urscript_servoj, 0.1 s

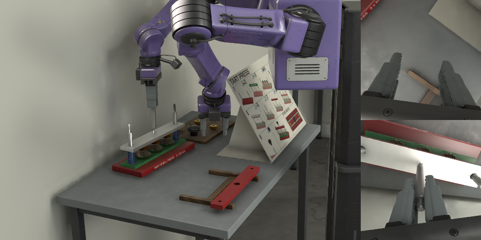R joints 106 28 61 97 80 80 -135, 498 -93 194, 0 0 -100, 8 100 0, 15. L joints 106 27 48 133 52 37 20, 300 2 133, 3 -42 -91, -100 -7 0, 54. Torso joints 829. Base. Camera 234 1738 723, 9 -95 -30, -100 -8 -4
servoj([1.8489, 0.4836, 1.0653, 1.6939, 1.3908, 1.3983, -2.3603]) # right
rq_move(213) # right
servoj([1.8513, 0.4747, 0.8344, 2.3174, 0.9055, 0.6496, 0.3443]) # left
rq_move(109) # left
set_torso([0.829])
set_base([0.000, 0.000, 0.0000])

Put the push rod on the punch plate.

servoj([1.8260, 0.4786, 1.0573, 1.6874, 1.3790, 1.3747, -2.3463]) # right
rq_move(255) # right
servoj([1.8509, 0.4746, 0.8347, 2.3182, 0.9033, 0.6506, 0.3458]) # left
set_base([0.000, 0.000, -0.0001])
